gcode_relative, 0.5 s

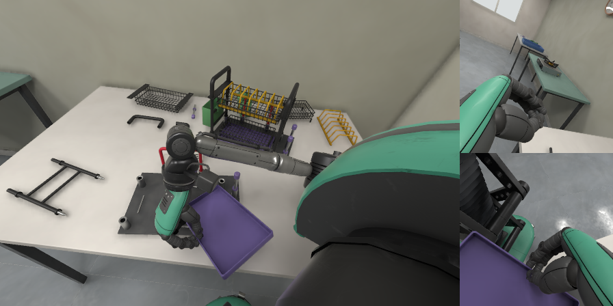R 271 -128 120, -34 -31 -89, -6 95 -31, 0, tips 15 39 124, 23 53 125, 7 52 125, -10 40 61, -20 38 55. L 505 298 306, 82 -43 -37, -52 -83 -19, 0, tips 16 -45 121, 24 -54 125, 6 -52 124, -9 -40 58, -21 -37 54. Base. Head -40 40. Camera 112 -55 555, 51 -49 -70, -64 -77 7

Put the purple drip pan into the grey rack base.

T1 G91 G1 X26.5 Y5.4 Z-14.6 A3.2 B-5.3 C19.5 S0.0
